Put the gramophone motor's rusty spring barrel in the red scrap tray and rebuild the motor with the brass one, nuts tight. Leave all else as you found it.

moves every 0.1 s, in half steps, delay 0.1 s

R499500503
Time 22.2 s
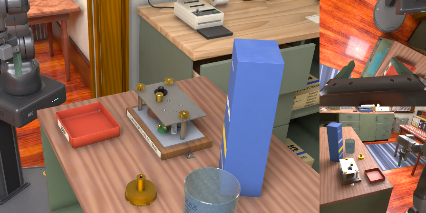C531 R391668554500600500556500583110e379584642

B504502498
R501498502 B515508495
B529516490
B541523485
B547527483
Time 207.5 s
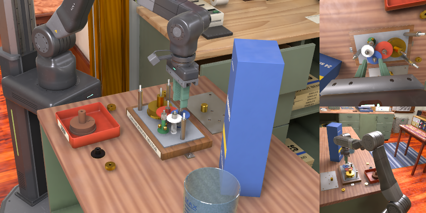C531 R521682560500600500457500590034e460592624

R556498593500496500500
R552500588500494500500
R545504579500494500500
R538520566500496500500
R533542555500496500500
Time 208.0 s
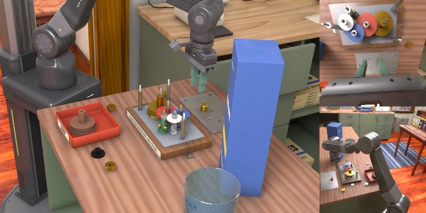C531 R533682581500600500453500588034e463591633

R526568543502496499500
R518580531
R509568519
R503542510499498498500
R499518506
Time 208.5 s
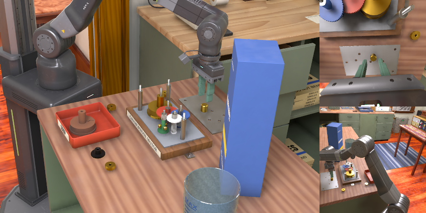C531 R540699591500600500451500587034e471596635

R497504502500500500500
R497498500
hold
hold
hold
R498506501
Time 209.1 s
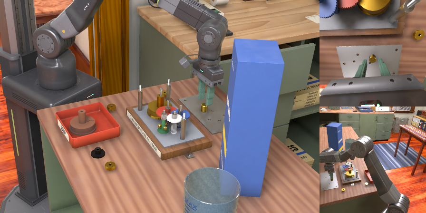C531 R540701592500600500451500587034e472597635

R498514501
R497526500
R497532500
R497528500
R499516498
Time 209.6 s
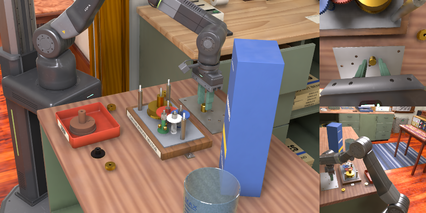C531 R540707592500600500451500587034e474599635

R497506500
hold
hold
R498498501500500500466
hold
hold
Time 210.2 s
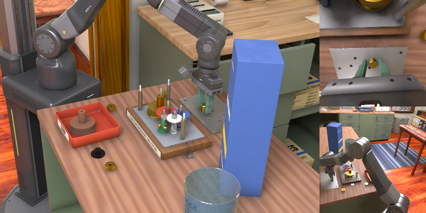C531 R540709592500600500451500587034e475600634

hold
hold
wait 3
R497482500
R497460500
R497430500
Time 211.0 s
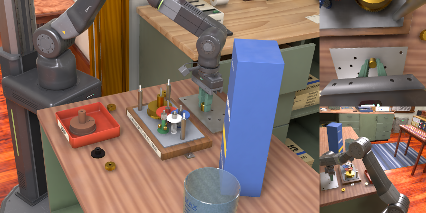C531 R540707592499600500451500587021e475599634

R493404498
R482392489
R465392476
R446410460
R430430447
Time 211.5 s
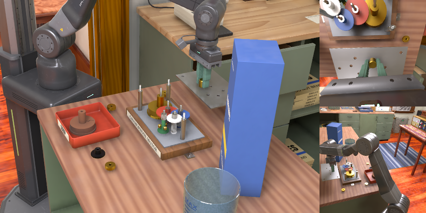C531 R534680587500600500451500587021e462589636

R418460441
R414484439
R418498441500500500500
R427498447
R438498456
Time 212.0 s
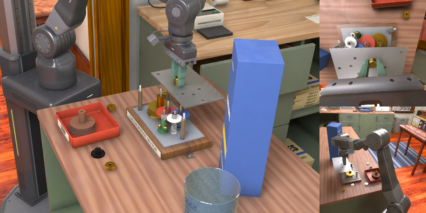C531 R515675573500600500451500587021e452585633

R447498464
R460498472
R470498480
R480504490
R489510495
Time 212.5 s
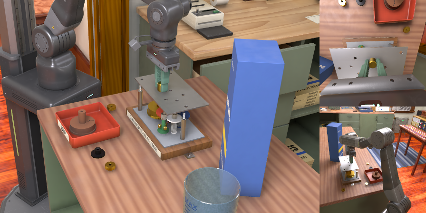C531 R504675564500600500451500587021e446583630

hold
hold
R498498501
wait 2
R498502501
R498504504
R498508504
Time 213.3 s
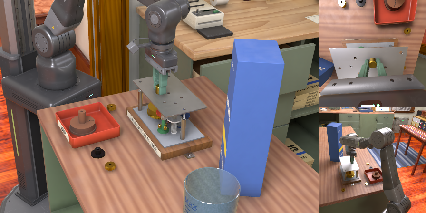C531 R503677564500600500451500587021e446584629

R498510501
R498514501
R498514501
R498514501
R498514501
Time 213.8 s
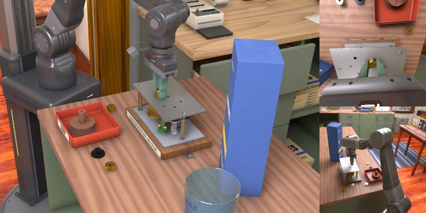C531 R503681564500600500451500587021e447584628

R498512501
R498510501
hold
hold
hold
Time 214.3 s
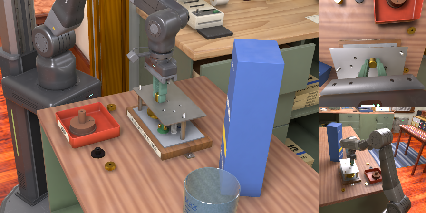C531 R503684564500600500451500587021e448585627

R500502503500500500512
hold
hold
hold
hold
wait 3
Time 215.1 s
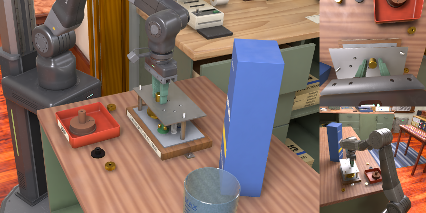C531 R503684564500600500451500587033e448585627

R498482501
R498468501
R496458501
R493460498500500500496
R483474490
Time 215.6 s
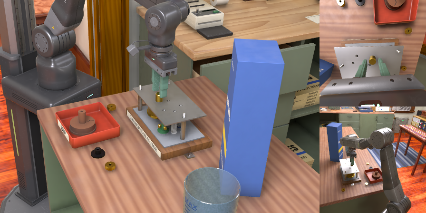C531 R503678564500600500451500587033e447584629

R470490480
R451498464
R437498452
R423498442
R417500437
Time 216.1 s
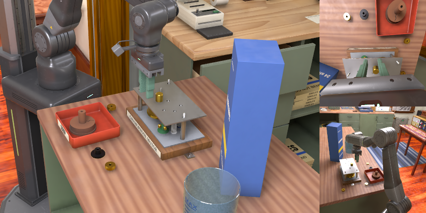C531 R491675555500600500451500587029e442583626

R417500437
R419502440
R427518447
R436540453
R446568460
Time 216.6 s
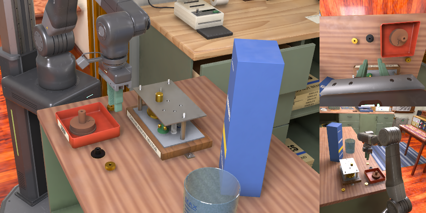C531 R470678539500600500451500587029e436584618

R455586466
R465592476
R474584484
R482562493
R492538496
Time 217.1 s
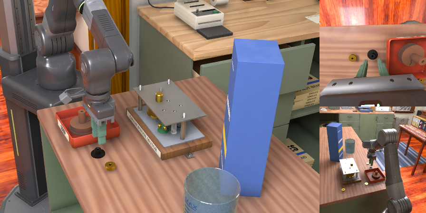C531 R461701531500600500451500587029e437591606

R497516500
hold
hold
hold
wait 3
R501498504
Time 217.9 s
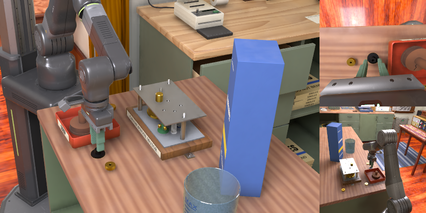C531 R460704531500600500451500587029e438592604

hold
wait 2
R500510503
R500520503
R500524503
R500520503
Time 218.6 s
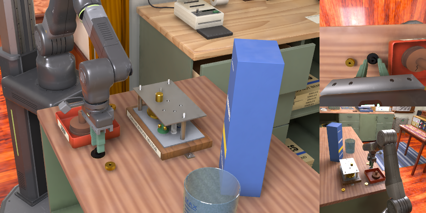C531 R460707531500600500451500587029e439594602

R500512503
hold
hold
R500498503499500498471
hold
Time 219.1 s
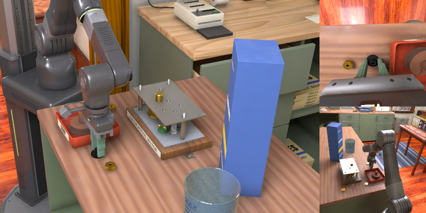C531 R460709531500600500451500587029e439594602

R498498501500500500500
hold
R500498503
hold
hold
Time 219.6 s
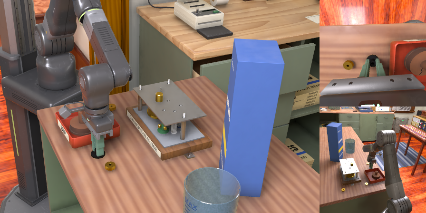C531 R460709531500600500451500587017e439594602

hold
R500482503
R502464506
R511438515
R522416526
R538400542
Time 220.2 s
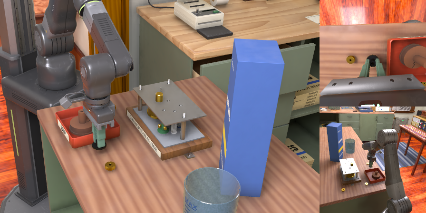C531 R462700532500600500451500587017e438591605

R551398557
R562406568
R570418575
R572444579
R571468577
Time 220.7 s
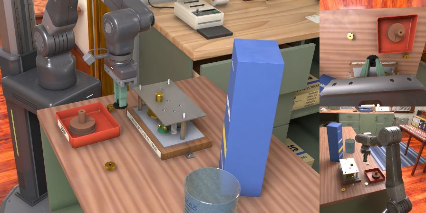C531 R477676549500600499451500587017e436582623

R569488574
R566496571
R560500565
R552498558
R543498548
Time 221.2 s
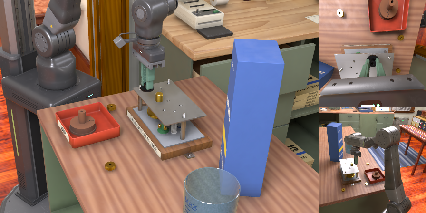C531 R495674567500600500451500587017e440580632

R535498541
R528502532
R519504523
R511512515
R504516509
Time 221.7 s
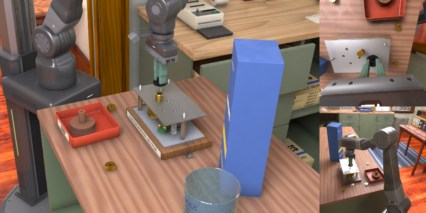C531 R503675576500600500451500587017e442580636

R501512504
hold
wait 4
R497500500
hold
hold
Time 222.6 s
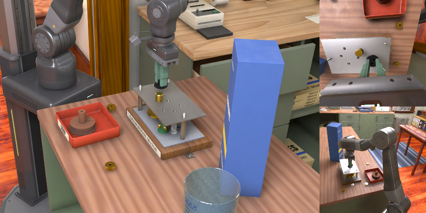C531 R504677576500600500451500587017e444580636

hold
R498500501
R498504501
R498510501
R498514501
R498516501
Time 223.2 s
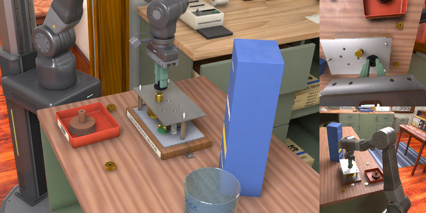C531 R504678576500600500451500587017e444581635

R497516502
R497514502
R497512502
R497508502
hold
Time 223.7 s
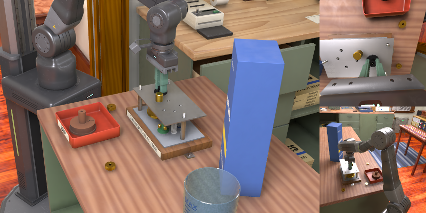C531 R504683576500600500451500587017e445582634

hold
R497500502500500500512
hold
hold
hold
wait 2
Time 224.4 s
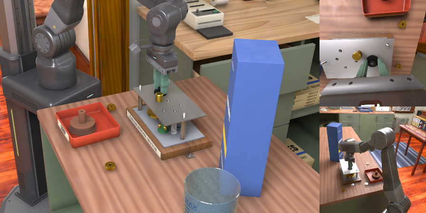C531 R504683576500600500451500587029e446582634

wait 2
R497482500
R496466498500498500508
R491460487500496500500
R482466471500492500500
R471480450500484500500
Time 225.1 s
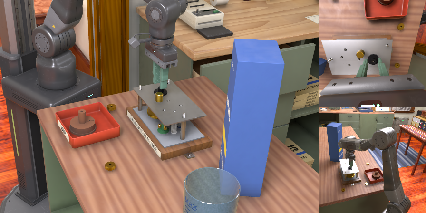C531 R503677574500600500449500586030e444581635

R461492432500478500500
R452500414500472500500
R446500406500468500500
R444500402500466500500
R444498402498464501500
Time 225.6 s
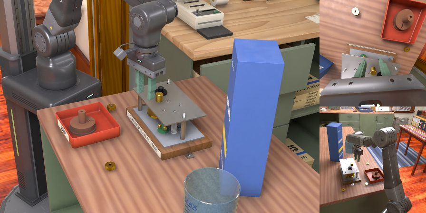C531 R491676553500600501430500571037e443583626

R445498404497462500500
R446502406499464498500
R449516413500464500500
R456536423498464501500
R466566436498466501500
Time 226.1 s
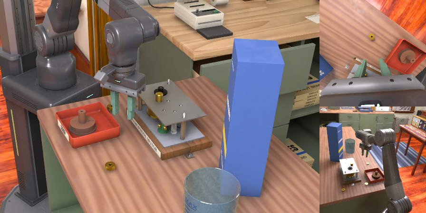C531 R477678528500600501410500544037e442590610

R470590448498470501500
R476598460499476498500
R482590471499482498500
R488566484498488501500
R494542492498494501500
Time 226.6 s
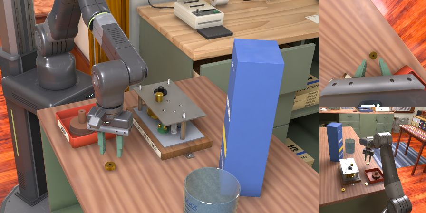C531 R471701515500600501402500522037e444601595

R498518501
R500504503
hold
hold
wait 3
R501496504
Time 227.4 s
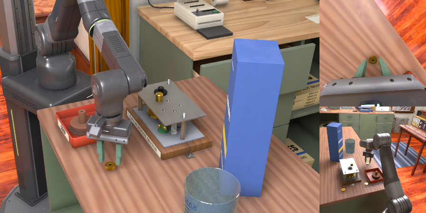C531 R470705515500600500402500521037e445603593

hold
hold
hold
R500510503
R500522503
R498526504
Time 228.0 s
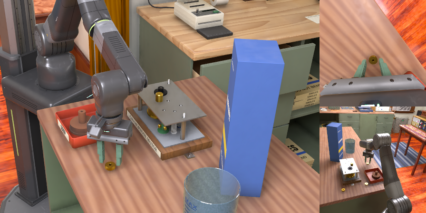C531 R470706515500600500402500521037e445604593

R500522503
R500512503
hold
hold
R500498503500500500463
R500498503
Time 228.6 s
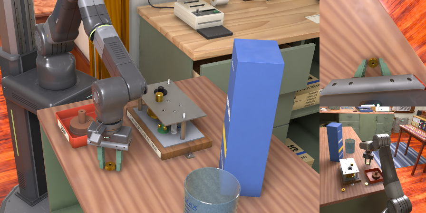C531 R470710515500600500402500521037e446605591

hold
hold
hold
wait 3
R500482503499498498500
R504462505
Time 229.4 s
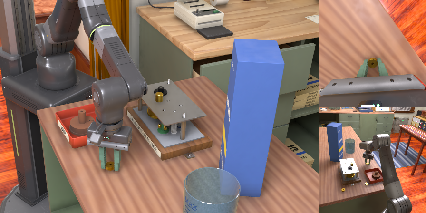C531 R470710515500600500402500521027e446605591

R517432513500494500500
R534408522500488500500
R555394534500480500500
R571396543500474500500
R585414549500466500500
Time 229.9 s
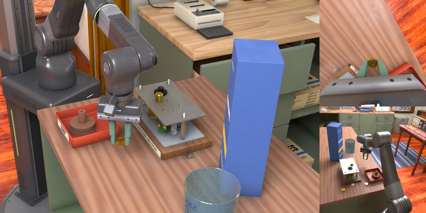C531 R479689520501600500400501509027e445599599

R593436553500460500500
R596464554500458500500
R593484553500458500500
R584496550500458500500
R573498543500458500500
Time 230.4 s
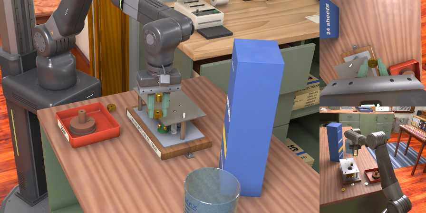C531 R504678533500600500404500472027e454597609

R562500537502462499500
R551500532502466499500
R538498525499472498500
R529498519499478498500
R518504511500488500500
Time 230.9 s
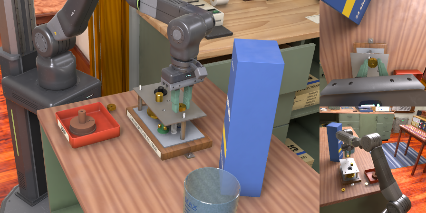C531 R518678542500600500417500444027e461599612

R509512506500494500500
hold
hold
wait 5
R498500501
hold
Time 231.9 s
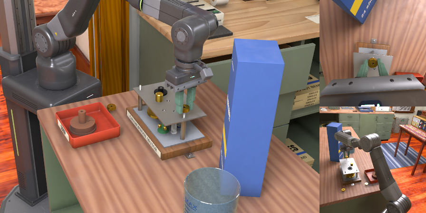C531 R520679542500600500420500440027e463600613

hold
hold
R498500501
R497504500
R497508500
R498512501
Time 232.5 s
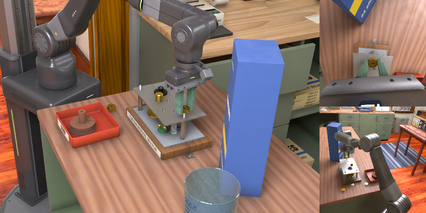C531 R520680542500600500420500440027e463600612

R500514503
R498514501
hold
hold
hold
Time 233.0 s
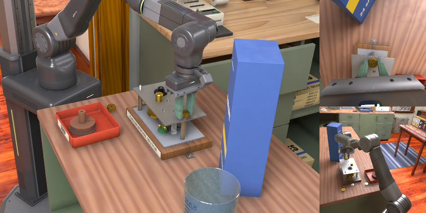C531 R520683542500600500420500440027e463601612

R497500502500524500500
R497500502500552500500
R497500502500584500500
R497500502500610500500
R497500502500622500500
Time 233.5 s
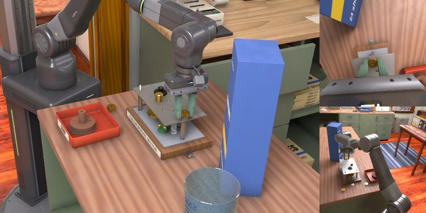C531 R520683542500600500404500471027e463601612

R496500501500622500500
R496500501500622500500
R496500501500624500500
R496500501500624500500
R497500502500622500500
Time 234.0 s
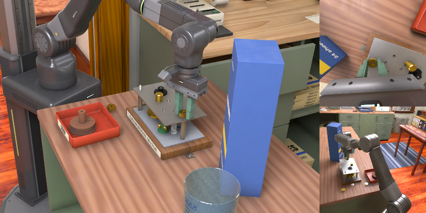C531 R520684542500600500432500573027e464601612

R497500502500622500500
R497500502500624500500
R497500502500624500500
R497500502500624500500
R495500504500624500500
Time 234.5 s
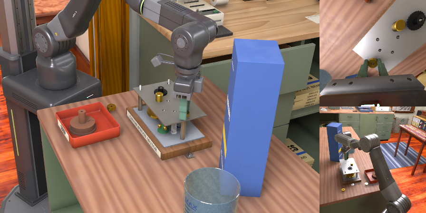C531 R520684542500600500536500593027e463601612

R495500504500622500500
R495500504500622500500
R497500502500624500500
R497500502500624500500
R497500502500622500500
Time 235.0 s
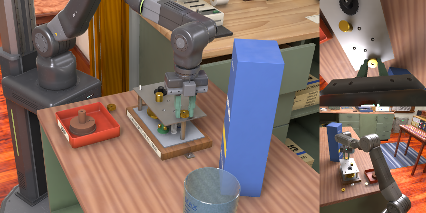C531 R520684542500600500600500508027e463601612

R497500502500622500500
R497500502500624500500
R497500502500624500500
R497500502500624500500
R497500502500622500500
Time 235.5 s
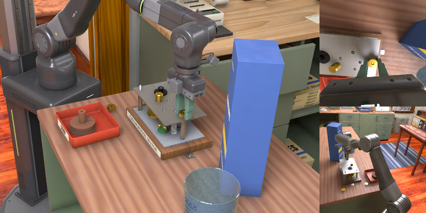C531 R520684542500600500550499414027e463601612

R497500502500618500510
R497500502500598500500
R497500502500568500500
R497500502500516500500
R498498501500464500500
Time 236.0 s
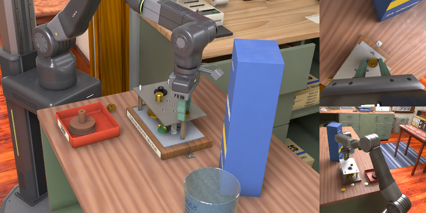C531 R520684542500600500461500408037e463601612

R498498501500418500500
R498498501500390500500
R500498503500380500500
R500498503500378500500
R500498503500378500500
